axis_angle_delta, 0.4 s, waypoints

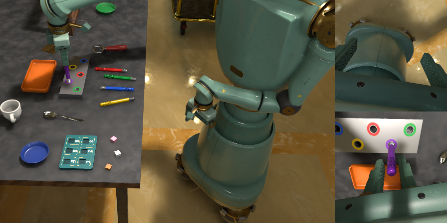R 627 -387 926, 0 0 -100, 43 90 0, 24. L 284 -22 665, 0 0 -100, 0 -100 0, 110. Camera 1046 564 1712, -49 -50 -72, -76 65 7

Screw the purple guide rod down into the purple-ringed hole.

right position: 0.0 0.1 0.0; rotation: 0.00 0.00 1.00 23.8; gripper: 0.0
left position: 0.0 0.0 0.0
